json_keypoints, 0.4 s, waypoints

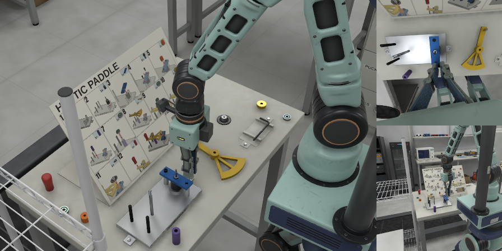R 318 118 107, 0 -1 -100, 12 -99 1, 8. Base. Camera -88 796 1008, 38 -62 -69, -86 -52 0
{"arm": {"points": [317.9, 119.1, 226.6, 316.5, 131.2, 106.4, 319.8, 103.8, 106.8]}, "base": [0.0, 0.0, 0.000]}

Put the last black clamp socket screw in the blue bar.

{"arm": {"points": [320.6, 129.0, 218.6, 319.7, 138.5, 98.6, 322.0, 118.6, 98.7]}, "base": [0.3, 0.3, 0.000]}
